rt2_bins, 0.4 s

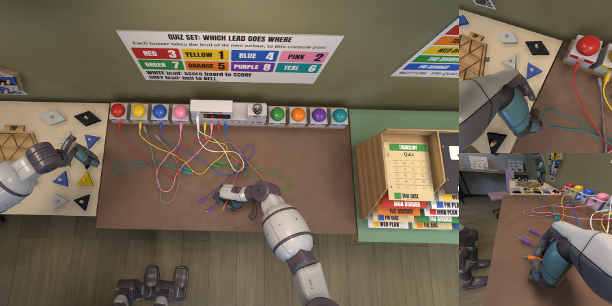R 508 -390 -2, -38 21 -90, 50 87 -1, 0, tips 25 43 133, 28 68 135, 9 54 84. L 675 151 86, -18 -54 -82, -55 -64 54, 10, tips 24 -36 133, 26 -80 135, 9 -54 93. Base. Camera 469 -406 1236, 22 0 -98, 3 -100 1

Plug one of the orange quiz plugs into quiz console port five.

0 128 128 133 128 128 128 255 128 128 128 128 128 128 128 128 126 128 128 128 128 128 128 233 128 128 128 128 128 128 128 128 128 128 128 128
